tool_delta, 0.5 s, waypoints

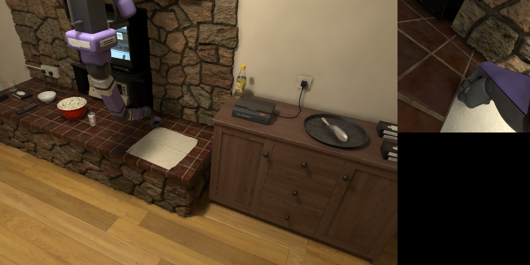R -319 1226 1857, -2 100 -2, 46 3 89, 0, tips 15 40 122, 18 50 119, 7 37 87, -9 31 79, -18 32 70. Base. Camera 1241, 2 56 83, 100 -3 0

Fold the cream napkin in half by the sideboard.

R495508462500500500520t500481500i497524504m500500500r500500500l500500501 B500500500
